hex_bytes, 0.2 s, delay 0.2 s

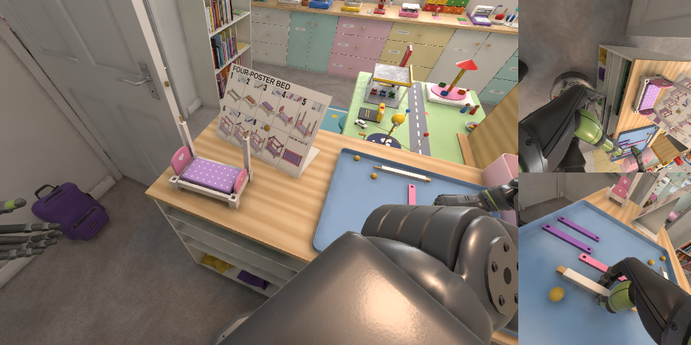R 531 598 291, -8 98 -18, -91 0 42, 14, tips 15 31 125, 24 60 126, 6 60 125, -10 40 62, -21 39 56. L -431 372 201, 90 18 39, 22 -97 -6, 96, tips 15 12 123, 21 -106 124, 4 -106 125, -13 -107 122, -28 -104 102. Base. Head -37 49. Camera 619, 0 76 65, 100 0 0

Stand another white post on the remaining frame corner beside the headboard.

8337F370D800800800FFE8008008008008008008008008008008007F47FF8087EF800800800800800800000800800800800800800800800800800800800800800800800800800800800
